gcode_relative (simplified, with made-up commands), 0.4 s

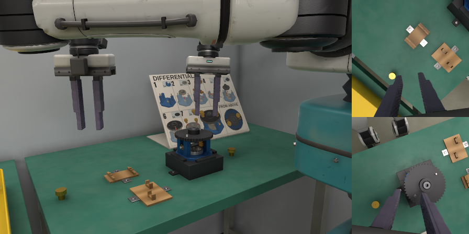R 507 8 171, -14 13 -98, 48 87 5, 44. L 511 360 183, 0 0 -100, -59 -80 0, 34. Base. Camera -154 526 351, 83 -51 -23, -53 -85 -1

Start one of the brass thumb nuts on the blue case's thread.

T1 G91 G1 X3.1 Y-45.5 Z-4.1 A-0.8 B-4.0 C15.8 S43.7
